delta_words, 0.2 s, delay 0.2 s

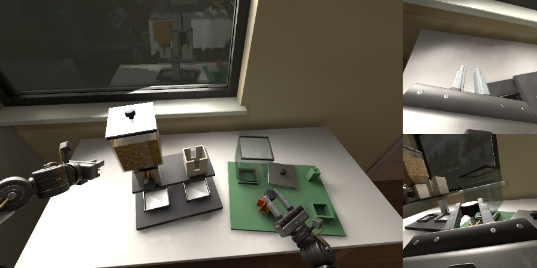R 248 638 353, -54 -25 80, 83 0 56, 37. L -390 587 460, 7 62 78, 100 0 -9, 20. Base. Camera 758, 0 69 73, 100 0 0

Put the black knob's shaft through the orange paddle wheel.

R right 1 down 2 tipnear 1 tipright 1 open 24 L right 0 tipaway 0 open 1 B500500500
